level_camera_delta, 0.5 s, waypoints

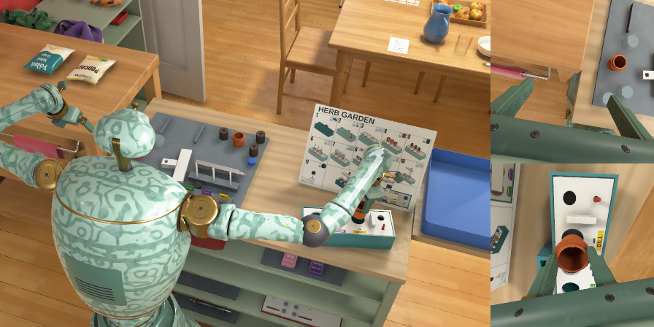R 399 1243 1039, -2 100 2, 21 2 -98, 44. L -567 1164 1315, 14 90 42, 95 0 -31, 110. Base. Camera 1391, 1 72 70, 100 -2 0

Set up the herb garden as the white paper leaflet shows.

R501519501500500499494 L500500500 B500500500
